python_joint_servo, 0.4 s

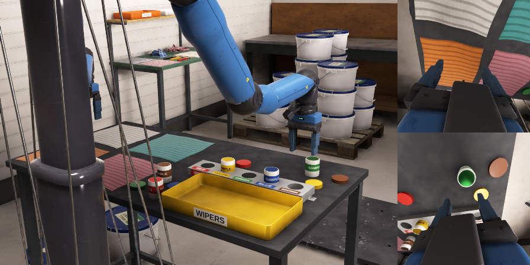R joints 5 29 66 0 -95 -6, 603 -265 951, -1 0 -100, 1 -100 0, 64. L joints 45 21 87 0 -108 -45, 419 551 997, 0 0 -100, 0 -100 0, 94. Torso joints 821. Base. Camera -801 -908 1485, 76 58 -30, 60 -80 -3
right.servo_j([0.095, 0.502, 1.152, 0.001, -1.661, -0.102])
right.gripper.move(0.064)
left.servo_j([0.778, 0.362, 1.519, 0.000, -1.881, -0.778])
left.gripper.move(0.094)
torso.move(0.821)
base.move(0.000, 0.000, 0.000)

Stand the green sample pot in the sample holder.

right.servo_j([0.112, 0.695, 0.718, 0.000, -1.413, -0.119])
left.servo_j([0.779, 0.361, 1.521, 0.000, -1.882, -0.779])
